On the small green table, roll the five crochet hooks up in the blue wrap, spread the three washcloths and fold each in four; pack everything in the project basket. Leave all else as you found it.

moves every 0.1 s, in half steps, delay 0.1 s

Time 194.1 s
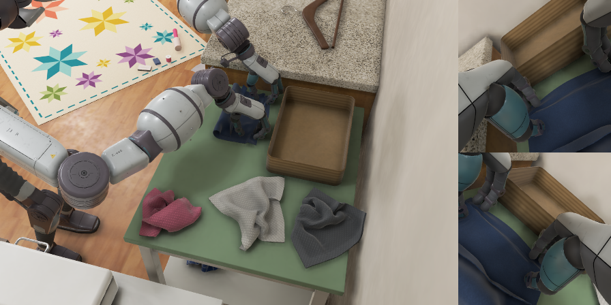C550 R515766495500600500600500496027t521535653i530582655m506582654e413715408 L529765538500600500403500526027t521466653i530419654m506419654e429698633

R502510499 L500510500i500499501
Lm500499501
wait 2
Rt501501500i500498500m500499500 Lt500498500i500501500m500502500
R502508499t501504499 Lt501496499i500503499m500502499
Rt501512497i500492498m500497499 Lt501490498i500506499m500503499
Rt502520494i499488496m501494498 Lt501487497i500509498m500504499
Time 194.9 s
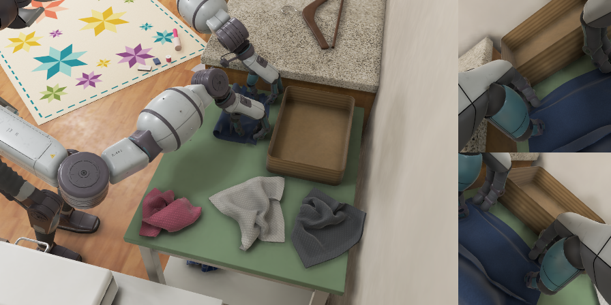C550 R515767495500600500600500496026t521535653i530581655m506581654e413715408 L529765538501600500403501526024t521464653i530420654m506420654e429698633

R500508500t502521494i499486496m501493498 Lt501486497i500509498m500504499
Rt502517494i500489496m500494498 Lt502484495i500511497m500506498
R500504500t501511496m500496499 Lt501490497i500507498m500505499
R500506500t501508497i500493498m500497500 Lt500498500i500502500m500503500
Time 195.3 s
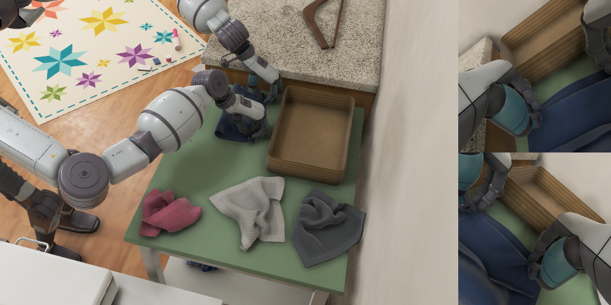C550 R515767495501600500600499496000t523552648i529571652m506574652e413715408 L529766538500600500403500526000t523448649i530431652m506425653e429698633

Rt500504499i500495499m500499501 L500508500t499503501i500501500m500500501
R500508500t500501501i500497500m500501502 Lt499505502i500499501
Rt500498502i500498501 Lt499506502i500498501m500499501
Rt500496502i500500501m500502501 L498510501t500505502i500497501
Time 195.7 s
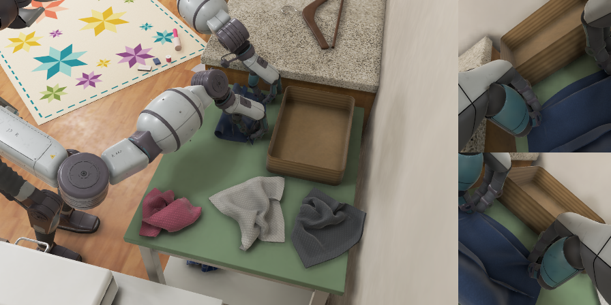C550 R515767495501600500600499496000t522552649i530571652m506572652e413716408 L529766538500600500403500526001t522451650i530431652m506428653e429698632

R501510502499500503500t500496502 Lt500504501i500497501m500499501
Rt500495502i500502501m500502501 L500510500t500505501i500496501m500498501
R500510500t499493503i500504502m500501502 Lt500505502i500496502
Rt500496501i500503501m500502501 Lt500502501
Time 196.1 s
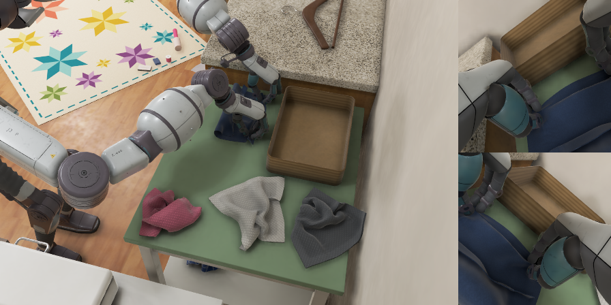C550 R515767495501600500600499496002t522549651i530570653m506573653e413715409 L529766538500600500403500526004t522453651i530430653m506427653e429698632

R502510499t500501500i499500500m499500500 Lt500496499i500499500m500500501
R502510499t500504499i500498500m500499500 Lt501491498i500503499m500503500
Rt500505499i500497500m500498500 Lt501489497i500505498m500504499
Rt501511497i500494498m500497499 Lt502484494i500509497m500505498
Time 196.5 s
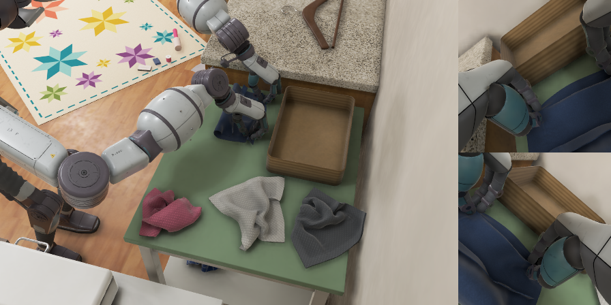C550 R515767495500600500600500496002t522549652i530570654m506573653e413715409 L529766538500600500404500526000t522449651i530431652m506429653e429698632

Rt502516494i500489496m500494498 Lt502484493i500511496m500505498
R500508500t502519493i500488495m500494498 Lt502484493i499511496m500505498
R500508500t503520492i499486495m500495498 Lt502485494i499512496
Rt503521491i499485494m500496498 Lm501503499
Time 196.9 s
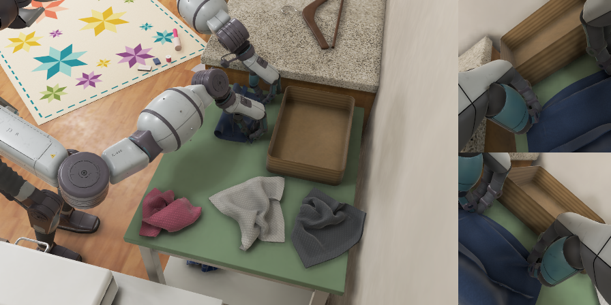C550 R515767495500600500600500496000t521553651i530569653m506568652e413715409 L529766538500600500403500526000t521443649i530433652m506434651e429698632

Ri499484494 Lt504484493i500513495m501503499
Rt504521491m501496499 Lt504483493m501504499
R500510500 Li499514495m500504499
Ri500483493m501495498
Rm500495498 Li499514494m500504498
Rt503522490 Lt504482492i500515494m500504498
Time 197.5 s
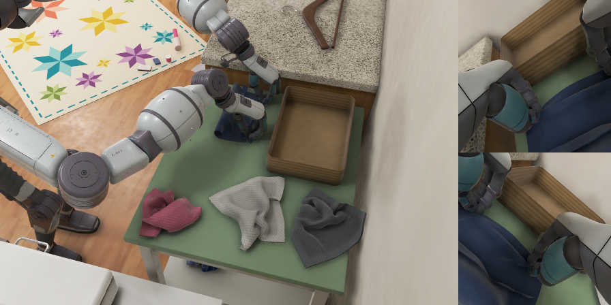C550 R515767495500600500600500496000t521553651i530569654m506567652e413715409 L529766538500600500404500526000t521444650i529433653m506435652e429698632

hold
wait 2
Lt504482492m500503499
hold
hold
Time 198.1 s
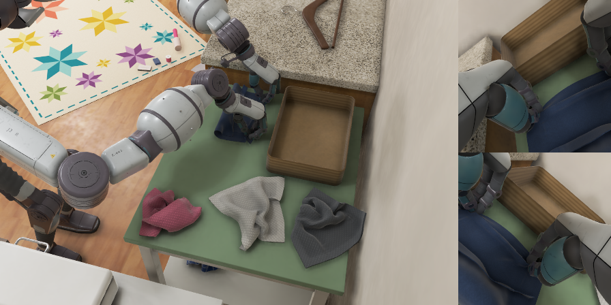C550 R515767495500600500600500496000t521553651i531569654m506567652e413715409 L529766538500600500403500526000t521443649i531433653m506437651e429698633

R500508500 L498508501
R500504500 L498504501
R500500500 L498502501501502502500t504482492
R498496501 L498498501
R498492501 L498494501
R498490501 L498492501i498516493
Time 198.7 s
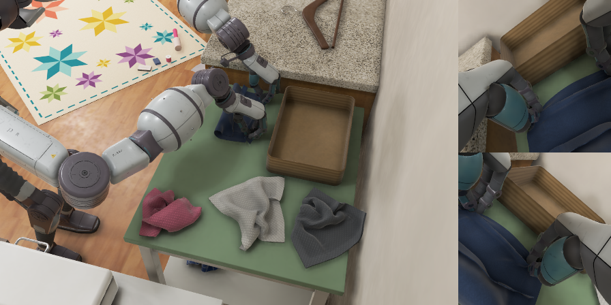C550 R515767495500600500600500496000t521554651i531569654m506567652e414715408 L529766538500600500404500527000t521443649i531433654m506437651e429698633

R498490501 L498490501
R498492501 L497490499
R498492501 L497492499t504482492
R497492499 L498492501
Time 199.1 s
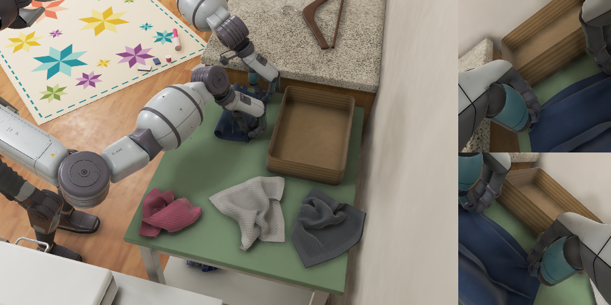C550 R515764495500600500600500496000t521554651i531569654m506567652e414714408 L528763538500600500404500527000t520443650i529432654m506437651e429697633

R497492499 L498492501
R496492502 L498492501m501503499
R498494501 L498494501
hold
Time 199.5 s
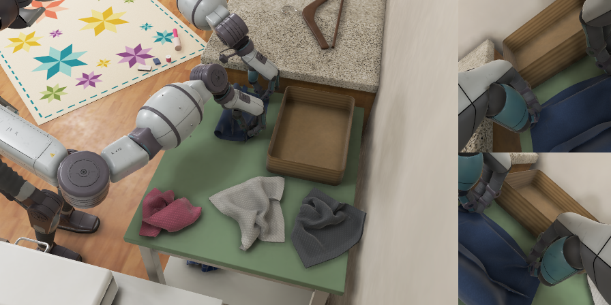C550 R514763495500600500600500496000t521554651i531569654m506567652e414713408 L528762538500600500404500527000t520443650i529432654m506437651e429697634

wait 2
R500500500 L500500500
Lt504484493i501514494m500502499
Lt502492496i501509497m499500500
Lt501499499i501504499m499497501
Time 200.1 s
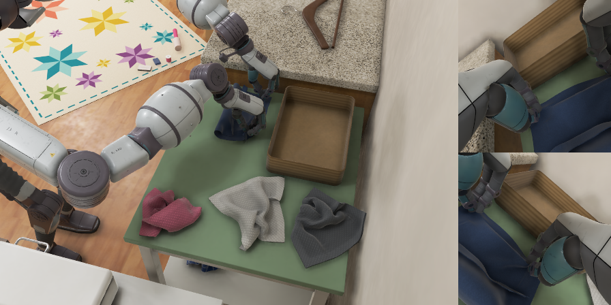C550 R514762495500600500600500496000t521554651i531569654m506567652e414713408 L528761538500600500404500527000t521443650i529432654m506437652e429696634

Lt500506501i500499500m499495502
Lt500508502i500498501m500495502
hold
Lt500506502i500499501m500501501
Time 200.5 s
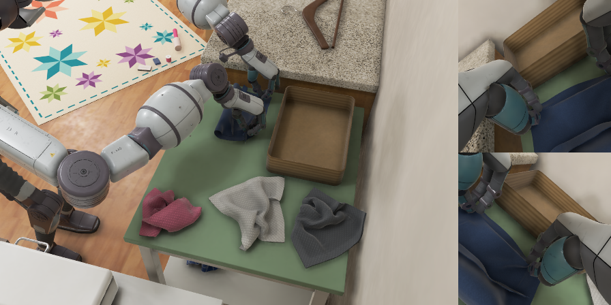C550 R514762495500600500600500496000t521554651i531569654m506567652e414713408 L528761538500600500404499527000t520448651i531431654m505432654e429696634

Lt500502502i500504501m500504501
Li499505500
Lt501498501
Lt501496500
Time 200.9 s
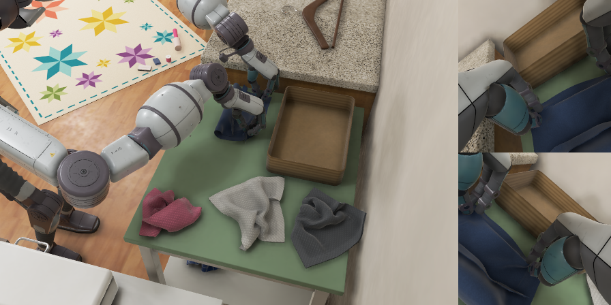C550 R514762495500600500600500496000t521554651i531569654m506567652e414713408 L528761538500600500404499527000t520453653i531433656m505435655e429696634

Lt501491497i500507497m500503498
Lt503480492i499514494m501507496
Lt503478491i499516493m501507496
Lt502488495i499510496m501503499
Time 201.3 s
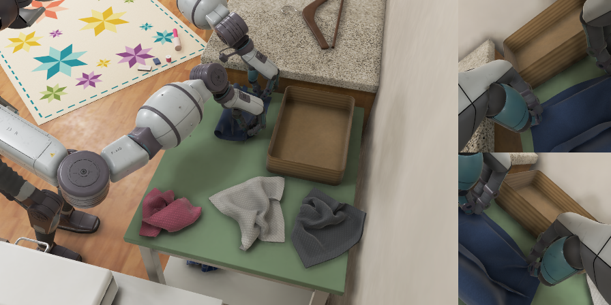C550 R514762495500600500600500496000t521554651i531569654m506567652e414713408 L528761538500600500404499527000t521448652i530436654m506438653e429696634

Lt501496498i500505498m500500501
Lt500503500i500501500m500498501
Li501500500
hold
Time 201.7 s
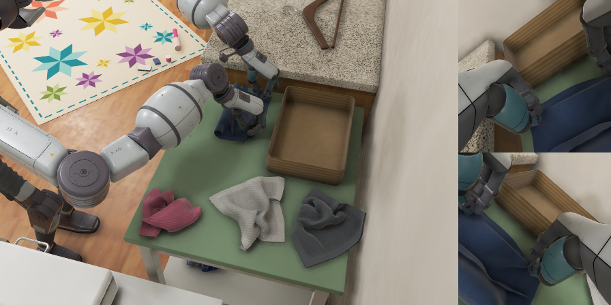C550 R514762495500600500600500496000t521554651i531569654m506567652e414713408 L528761538500600500404499527000t520450652i530436655m506438654e429696634

hold
Lt502489496i499507497m500503498
Lt503479492i498514494m500507497
Lt503477490i498515493m501507496
Lt502486494i499510496m501504498
Lt502494497i500505498m500501499
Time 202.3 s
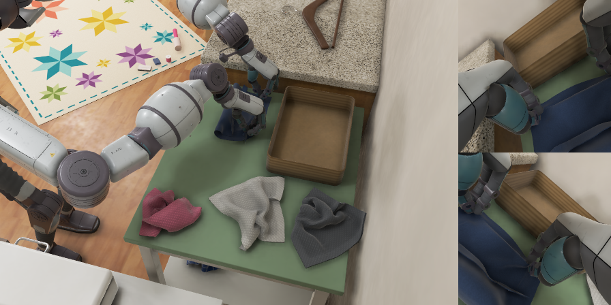C550 R514762495500600500600500496000t521554651i531569654m506567652e414713408 L528761538500600500404499527000t520447651i531437654m506439653e429696634

Lt501502500i500499500m499499501
Lt500504501i500498501m499498501
hold
hold
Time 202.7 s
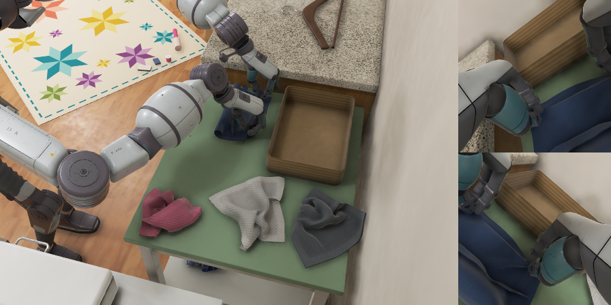C550 R514762495500600500600500496000t521554651i531569654m506567652e414713408 L528761538500600500404499527000t520451651i531435655m506437654e429696634

Lt501492498i499506498m500502499
Lt503481493i499513494m501506497
Lt503479492i499514494m501506497
Lt502492496i500503497m500498499
L501500497t501511501i500488501m500487502
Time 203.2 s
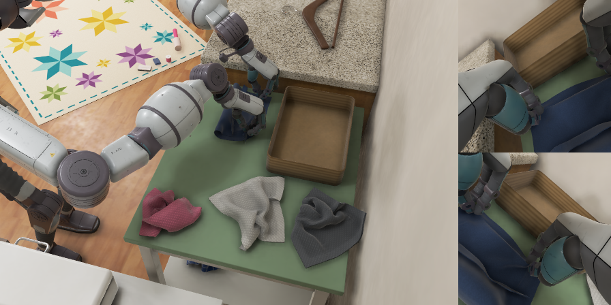C550 R514762495500600500600500496000t521554651i531569654m506567652e414713408 L528761538500600500404499527000t520447650i532438654m506438653e429696634

L500502496t500523502i499478502m500482502
L500504496t500523503i500479502m500485501
L501506497i499487501m500489500
L501506497t500505501i499496500
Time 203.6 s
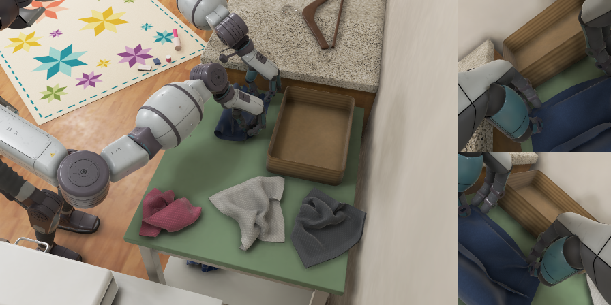C550 R514762495500600500600500496000t521554651i531569654m506567652e414713408 L528762538499600500404499527025t521465652i532418656m506422655e429697633

Lt500501500i499500499
L500504500t500499500
L500506500
L500508500
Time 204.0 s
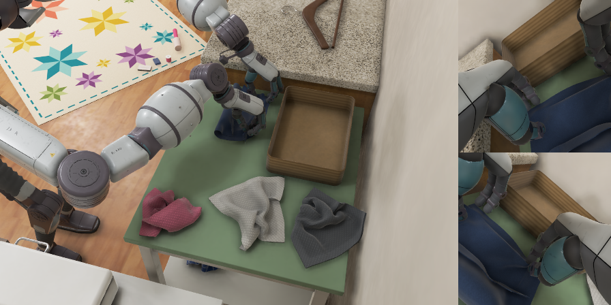C550 R514762495500600500600500496000t521554651i531569654m506567652e414713408 L528763537499600500404499527034t521470653i531415655m506416655e429697633

L500506500t501499500i499501500
L500506500
L502506499
L502506499
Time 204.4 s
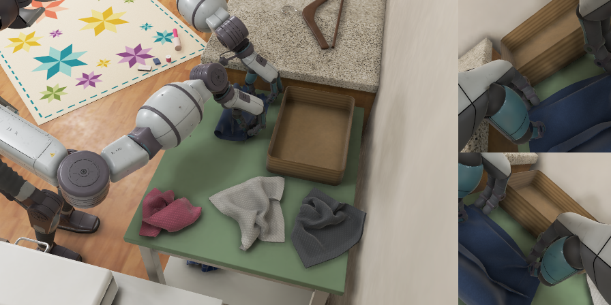C550 R514762495500600500600500496000t521554651i531569654m506567652e414713408 L528764537499600500404499527033t521469653i530415655m506416655e429698633

L500504500
L500504500
hold
hold
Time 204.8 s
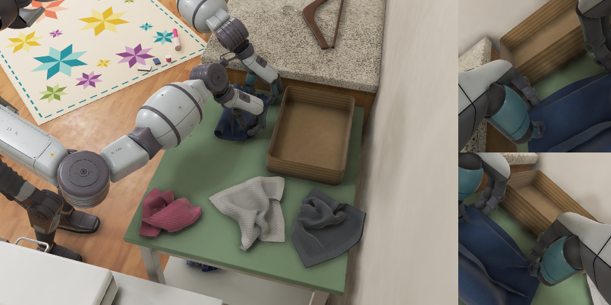C550 R514762495500600500600500496000t521554651i531569654m506567652e414713408 L528765537500600500404499527033t521469653i530416655m506416655e429698633

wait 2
L500504500
L500508500
L500510500
L498512501500498500500
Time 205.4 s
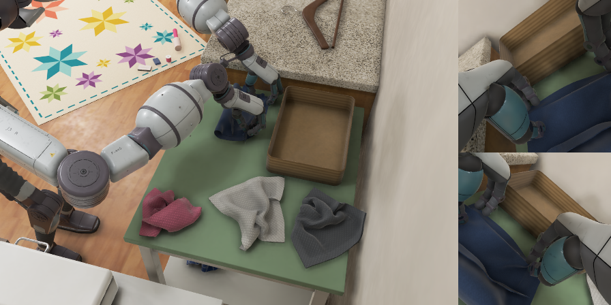C550 R514762495500600500600500496000t521554651i531569654m506567652e414713408 L528765537500600500404500527032t521469653i530416655m506416654e429699633

hold
hold
hold
L498512501t500497500i500502500m500501500
Lt501493499i500505499m500502499
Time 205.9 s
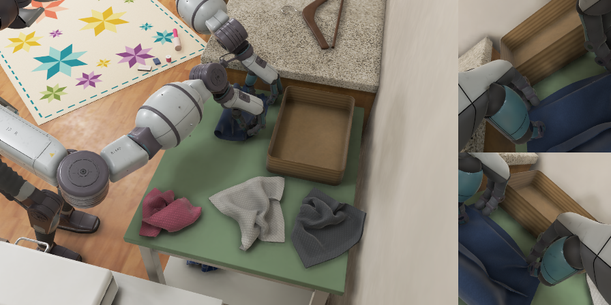C550 R514762495500600500600500496000t521554651i531569654m506567652e414713408 L528765537501600500403501526032t521469653i530416654m506416654e429699633

Lt501493499m500503499
hold
L501512502t500499500i500501500m500501500
Lt500501501i500500501m500500501
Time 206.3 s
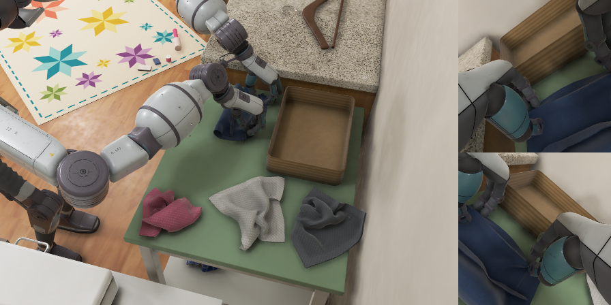C550 R514762495500600500600500496000t521554651i531569654m506567652e414713408 L528766537500600500403500526023t522463652i530420653m506419653e429699633

Lt500499500i500501500m500501500
L498512501t500496499i500503500m500502500
L496512502t500492498i500505499m500504499
L495512503t501489497i500507498m500504499
Lt501485496i500510497m500505499
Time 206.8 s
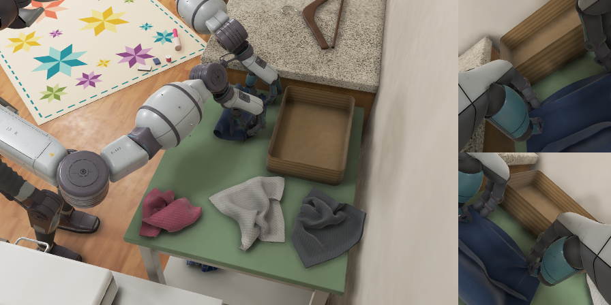C550 R514762495500600500600500496000t521554651i531569654m506567652e414713408 L528766537500600500403500526018t522460652i530423653m506421653e429699633

L496510502t502485495i500510497m500506499
L496510502t501485495i500510497m500506499
L495510503t501487495i500509497m500505499
L495510503t501486495i500511497m500504499
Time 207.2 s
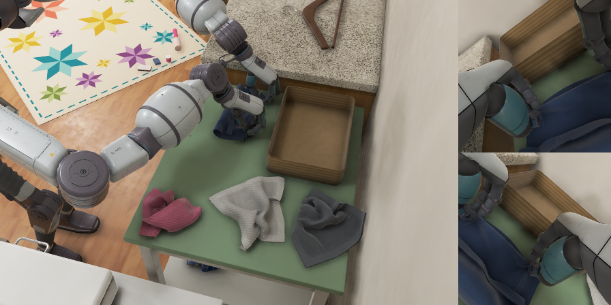C550 R514762495500600500600500496000t521554651i531569654m506567652e414713408 L527766537500600500403500526000t523449649i530430651m506429652e429699633

L495512503
L495512503t501485495i499513496m500503500
Li499514496m500503500
L495512503t501484494i499515495m500503500
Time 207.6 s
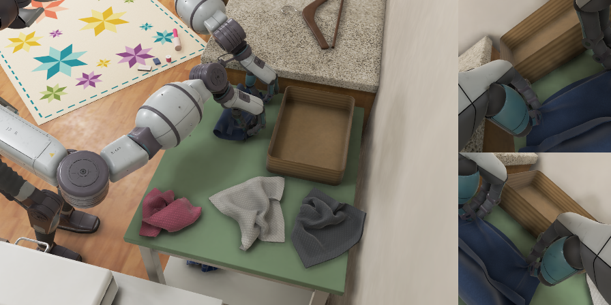C550 R514762495500600500600500496000t521554651i531569654m506567652e414713408 L527766538501600499403501526000t523448649i530430652m506432651e428699634

L495514503t502483493i500516495m501504499
L495514503t502481493i500516494m501505499
L493514504
Lt501480492i499517494
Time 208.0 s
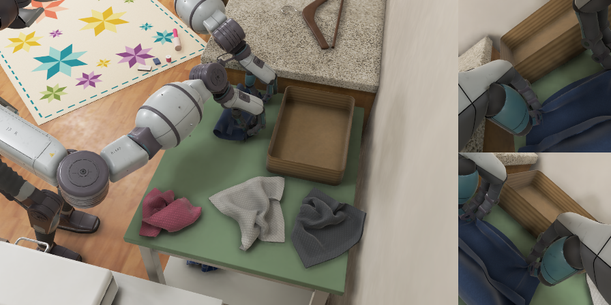C550 R514762495500600500600500496000t521554651i531569654m506567652e414713408 L526766538501600499403501526000t523448650i530430653m506434652e428699634

L496512502m500505498
Lt501480491i499518493
Li499518493m500505498
Lt501479491
Li498518493m500505498
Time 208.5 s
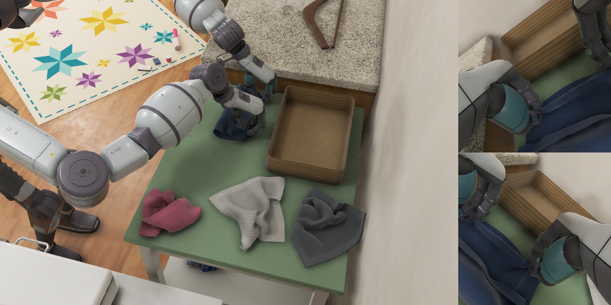C550 R514762495500600500600500496000t521554651i531569654m506567652e414713408 L526766538501600499403501526000t523448651i531431654m506435652e428699634

hold
Lt502478491
Li498518493
hold
Li499519492m501505497
Lt503477490
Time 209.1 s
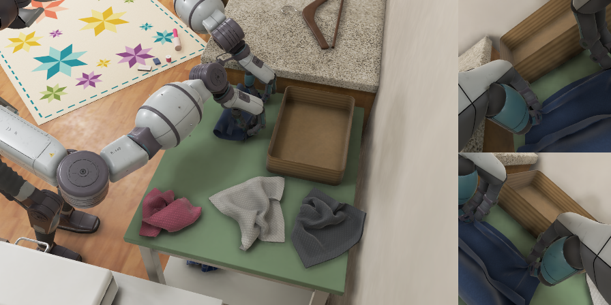C550 R514762495500600500600500496000t521554651i531569654m506567652e414713408 L526766537501600499404501526000t522449651i529431654m506436652e428699634

hold
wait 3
R500498500 L496510502
R498496501 L495506503
R496492502 L495500503
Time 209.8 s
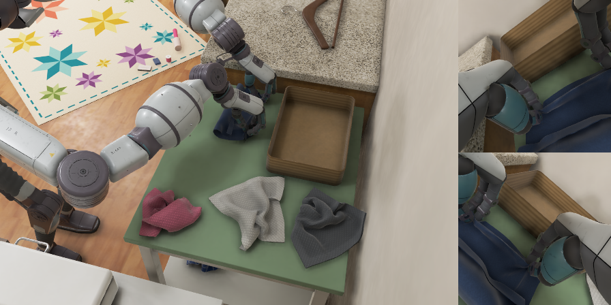C550 R514762495500600500600500496000t521554651i531569654m506567652e414713408 L526766538501600499403501526000t523449651i531431654m507436652e428699635

R495490503 L495494503501502502500
R492488502 L495488503
R490488503 L495484503503500501500
R490488503 L492486502
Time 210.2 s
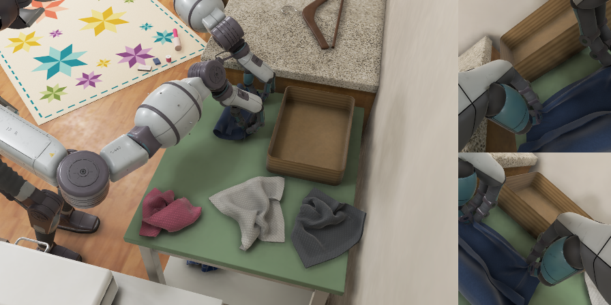C550 R513760496500600500600500496000t521554651i531569654m506567652e414712407 L524764538500600500404500527000t523449651i531431654m507436652e427698635

R490488503 L491486500
R489490501 L490488503
R489490501 L490488503
R488492502 L490488503
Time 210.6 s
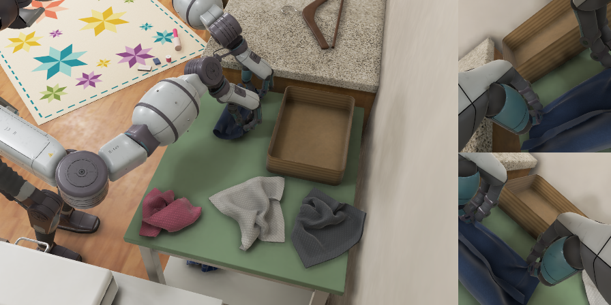C550 R511757496500600500600500496000t521554651i531569654m506567652e414711406 L523761539500600501404499527000t523449651i531431654m507436652e426697636

R488492504 L489488501
R488494504 L488490504
R488494502 L487492505
R486494503 L486492503
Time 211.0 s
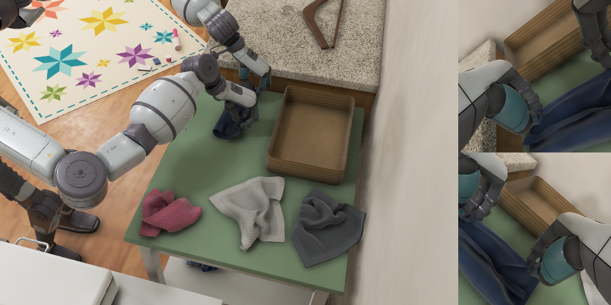C550 R508756497500600500600500496000t521554651i531569654m506567652e414711405 L521759539500600501404499527000t523449651i531431654m507436652e425696638

R486494503 L485494501
R486496503 L486494503
R486498503 L484496504
R487498505 L485496506
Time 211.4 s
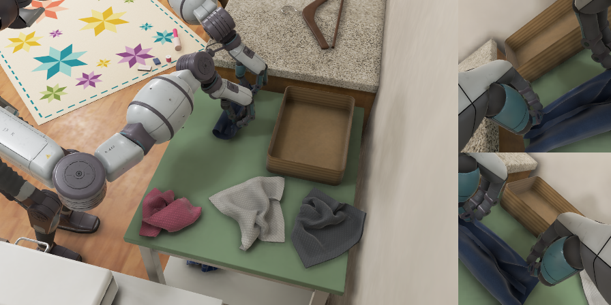C550 R505754497500600500600500496000t521554651i531569654m506567652e413710404 L517757540500600501404499527000t523449651i531431654m507436652e424695640

R487498505 L485496506
R486498503 L486496503
R486498503 L485496501
R488498502 L488496502
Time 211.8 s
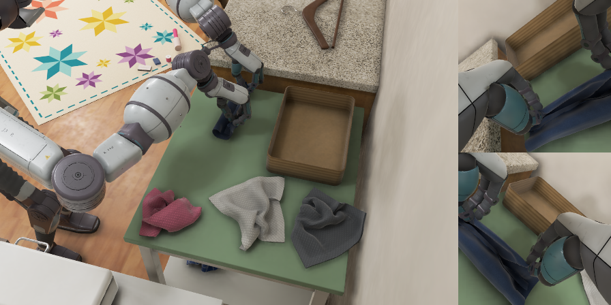C550 R502754498500600500600500496000t521554651i531569654m506567652e413711403 L514756541500600501404499527000t523449651i531431654m507436652e422695642

R492498502 L492498502e497490506
L496500502
R500500500
hold
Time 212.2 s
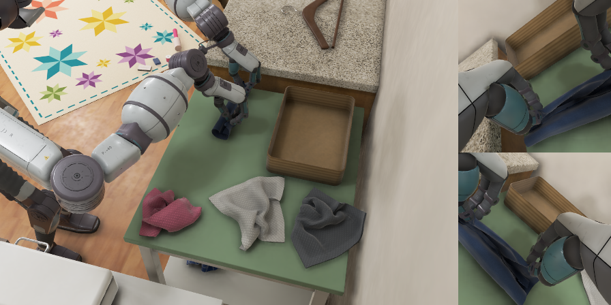C550 R500753499500600500600500496000t521554651i531569654m506567652e412711403 L512756541500600501404499527000t523449651i531431654m507436652e421694643

hold
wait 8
R496500502 L498500501
R494502501 L494500501
R489504501 L490500503498500501500
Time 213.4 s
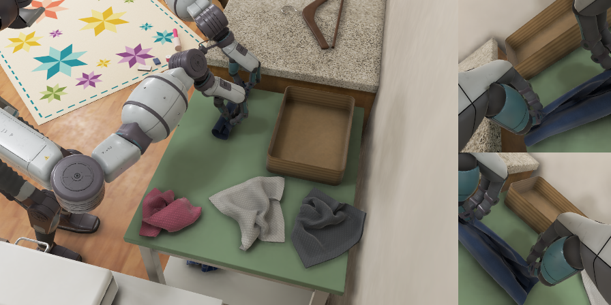C550 R500753499500600500600500496000t521554651i531569654m506567652e412711403 L512756541499600501404499527000t523449651i531431654m507436652e421694643

R488504502 L488500504
R486504503 L488500502
R486504503 L488500502
R486504503 L488500502499500498500
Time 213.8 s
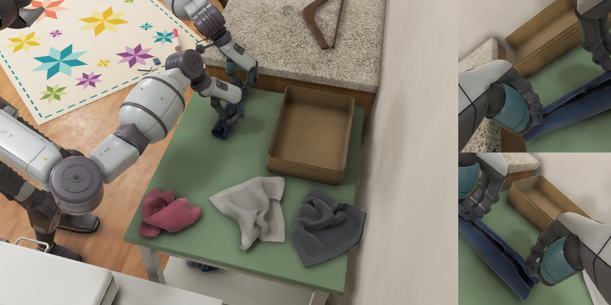C550 R497754499500600500600500496000t521554651i531569654m506567652e412711402 L509756542499600500404499527000t523449651i531431654m507436652e420693645

R488504504 L488500502
R487504505 L488502504
R486504503 L488502504
R486506503e495512498 L488502502
